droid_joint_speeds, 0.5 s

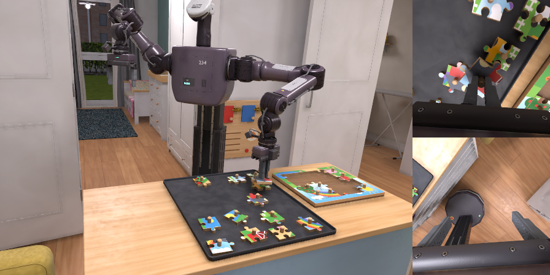R joints -9 135 36 125 -75 48 150, 367 -248 384, 0 0 -100, 0 -100 0, 110. L joints 86 83 -104 110 -73 -7 -3, 378 401 85, 0 0 -100, -87 49 0, 11. Torso joints 761. Base. Camera 1488 563 547, -90 -33 -28, -36 93 5

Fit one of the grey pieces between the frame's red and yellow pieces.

[0.01, 0.02, 0.00, -0.02, -0.02, 0.03, -0.02, 0.00, -0.04, 0.69, 0.02, -0.11, 0.04, 0.10, 0.38, 1.00, -0.010, 0.000, 0.000, 0.000]
